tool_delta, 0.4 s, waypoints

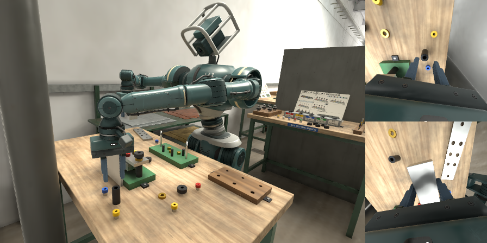R -292 246 1069, 0 100 0, 68 0 73, 50. L -186 306 522, 1 100 0, -88 1 -48, 36. Base. Camera 402, 1 25 97, 100 -5 0

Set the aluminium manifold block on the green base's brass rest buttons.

R473495491500499506490 L500500500 B500500500
